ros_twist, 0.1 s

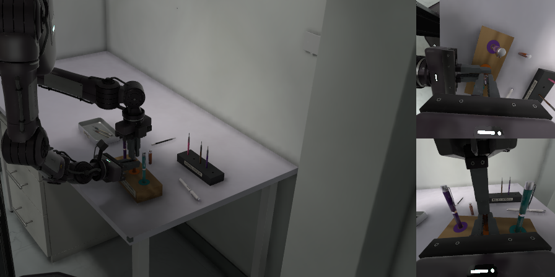R 349 96 75, 84 50 -21, 51 -86 0, 10. L 349 97 111, 0 0 -100, 83 55 0, 9. Base. Camera 204 -1387 998, 22 85 -48, 97 -22 6

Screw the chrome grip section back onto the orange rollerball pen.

right_twist: {linear: {x: 0.000, y: 0.000, z: 0.000}, angular: {x: 0.00, y: 0.00, z: 0.00}}
right_gripper: {position: 0.000}
left_twist: {linear: {x: 0.001, y: 0.005, z: -0.001}, angular: {x: -0.03, y: -0.04, z: -2.15}}
left_gripper: {position: 0.000}
cmd_vel: {linear: {x: 0.000, y: 0.000}, angular: {z: 0.00}}
